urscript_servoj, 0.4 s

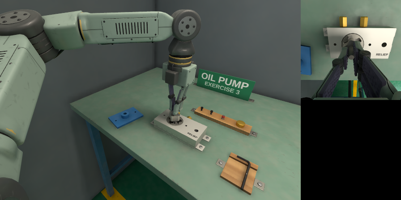R joints -29 109 83 106 70 91 -46, 643 -209 93, 0 0 -100, -54 -84 0, 9. Torso joints 617. Camera 221 -183 373, 85 12 -52, 13 -99 -1
servoj([-0.5138, 1.9066, 1.4449, 1.8566, 1.2141, 1.5954, -0.8017])
rq_move(235)
set_torso([0.617])

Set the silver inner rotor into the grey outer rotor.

servoj([-0.5143, 1.8954, 1.4584, 1.8698, 1.2281, 1.5823, -0.8005])
rq_move(255)
